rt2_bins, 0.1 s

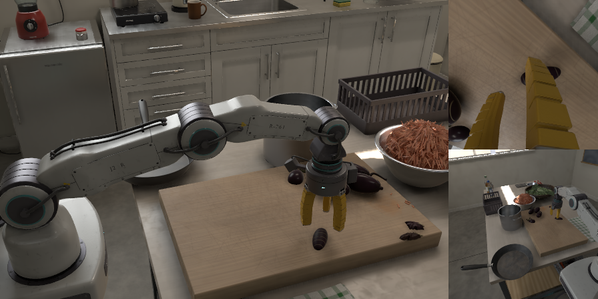R 662 -56 83, 5 -1 -100, -60 -80 -3, 59. Camera 199 -782 763, 26 82 -51, 95 -31 -1

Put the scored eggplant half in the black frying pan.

0 128 128 122 128 129 128 107
